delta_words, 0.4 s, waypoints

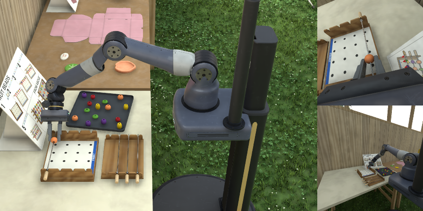R -409 1321 1516, 2 71 -70, -100 0 -2, 26. Base. Camera 1376, 1 60 80, 100 -2 0

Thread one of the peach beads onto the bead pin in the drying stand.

R right 2 down 1 near 81 tipaway 0 close 26 B500500500
